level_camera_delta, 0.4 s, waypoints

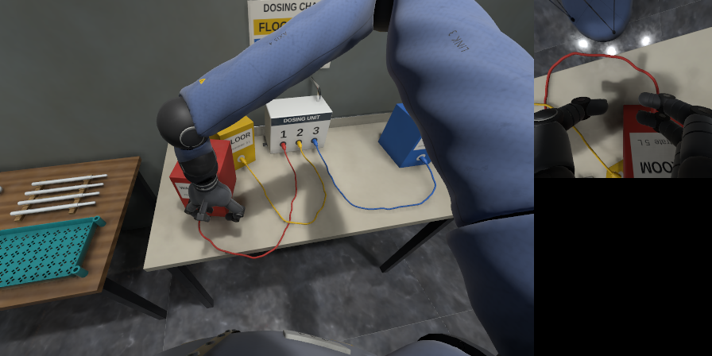R -151 576 349, -1 100 6, -99 -2 15, 43, tips 0 -33 158, 15 32 160, -15 31 160. Base. Head 0 48. Camera 687, 0 75 66, 100 0 0

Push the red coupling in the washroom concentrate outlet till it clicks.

R425516515501503499499t500500500i500501500m500500500 B500500500 E500500
